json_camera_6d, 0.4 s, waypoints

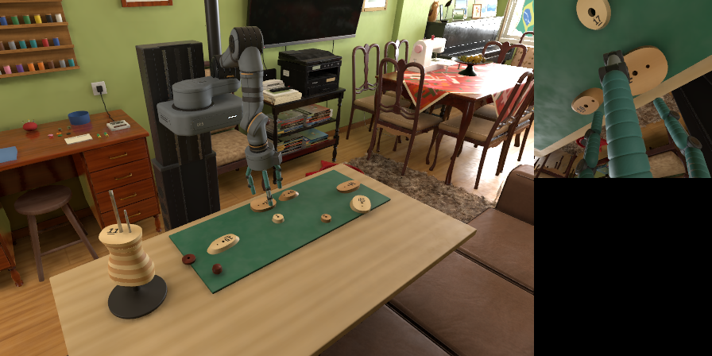R 4 58 1273, 15 80 58, -76 47 -45, 101. Base. Camera 1526, -1 -87 -49
{"arm": {"position": [0.004, 0.058, 1.273], "rotation": [0.629, 0.376, -0.680, -0.763, 0.468, -0.447], "gripper": 0.101}, "base": [0.000, 0.000, 0.000]}

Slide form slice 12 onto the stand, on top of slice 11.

{"arm": {"position": [0.003, 0.075, 1.282], "rotation": [0.636, 0.371, -0.677, -0.757, 0.469, -0.454], "gripper": 0.101}, "base": [0.000, 0.000, 0.000]}
